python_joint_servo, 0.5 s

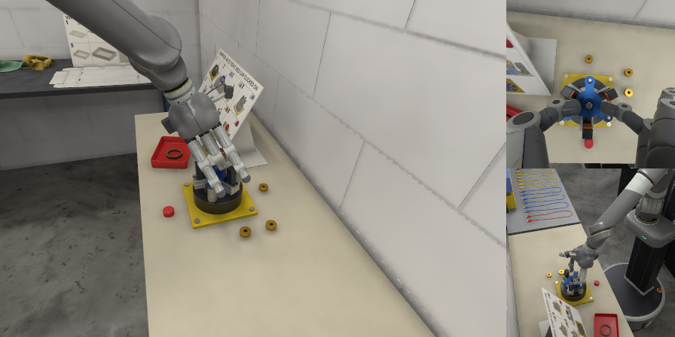R joints -43 26 -35 112 -9 31 114, 644 72 142, 38 -17 -91, -32 -95 4, 30, tips 0 -28 158, 30 122 160, 0 26 160, -30 122 160. Torso joints 757. Camera 337 -386 523, 54 59 -60, 77 -64 7
arm.servo_j([-0.748, 0.451, -0.604, 1.946, -0.153, 0.545, 1.996])
arm.gripper.move(0.030)
arm.move_thumb(0.000, -0.028, 0.158)
arm.move_index(0.030, 0.122, 0.160)
arm.move_middle(0.000, 0.026, 0.160)
arm.move_ring(-0.030, 0.122, 0.160)
torso.move(0.757)

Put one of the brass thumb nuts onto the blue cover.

arm.servo_j([-0.474, 0.517, -0.439, 1.631, -0.106, 1.158, 1.563])
arm.gripper.move(0.066)
arm.move_thumb(0.000, -0.047, 0.171)
arm.move_index(0.030, 0.125, 0.157)
arm.move_middle(0.000, 0.048, 0.176)
arm.move_ring(-0.030, 0.126, 0.156)
